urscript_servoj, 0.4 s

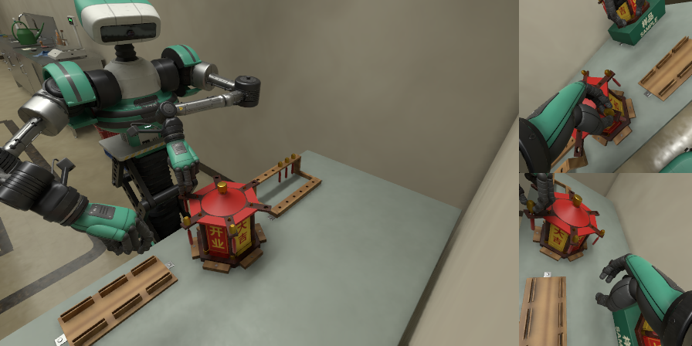R joints 58 56 -38 78 93 -81 -43, 543 -322 237, -1 2 -100, 56 83 1, 28, tips 15 25 124, 24 68 125, 6 68 125, -10 40 66, -21 40 60. L joints 83 17 -89 114 44 -86 83, 397 -96 202, 3 -3 -100, -96 26 -3, 11, tips 15 -35 124, 24 -61 125, 7 -60 125, -10 -43 56, -22 -42 51. Torso joints 352. Base. Camera 1020 -428 689, -57 61 -55, 74 68 -1
servoj([1.0143, 0.9695, -0.6644, 1.3674, 1.6231, -1.4101, -0.7481]) # right
rq_move(180) # right
set_thumb([0.015, 0.025, 0.124]) # right
set_index([0.024, 0.068, 0.125]) # right
set_middle([0.006, 0.068, 0.125]) # right
set_ring([-0.010, 0.040, 0.066]) # right
set_little([-0.021, 0.040, 0.060]) # right
servoj([1.4569, 0.3047, -1.5455, 1.9970, 0.7652, -1.4944, 1.4431]) # left
rq_move(226) # left
set_thumb([0.015, -0.035, 0.124]) # left
set_index([0.024, -0.061, 0.125]) # left
set_middle([0.007, -0.060, 0.125]) # left
set_ring([-0.010, -0.043, 0.056]) # left
set_little([-0.022, -0.042, 0.051]) # left
set_torso([0.352])
set_base([0.000, 0.000, 0.0000])

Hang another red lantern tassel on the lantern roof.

servoj([1.0148, 0.9686, -0.6646, 1.3657, 1.6229, -1.4103, -0.7489]) # right
servoj([1.4321, 0.3022, -1.5690, 1.9879, 0.7296, -1.4772, 1.4529]) # left
rq_move(255) # left
set_thumb([0.016, -0.047, 0.120]) # left
set_index([0.023, -0.054, 0.123]) # left
set_middle([0.006, -0.054, 0.123]) # left
set_ring([-0.010, -0.044, 0.055]) # left
set_little([-0.021, -0.042, 0.051]) # left
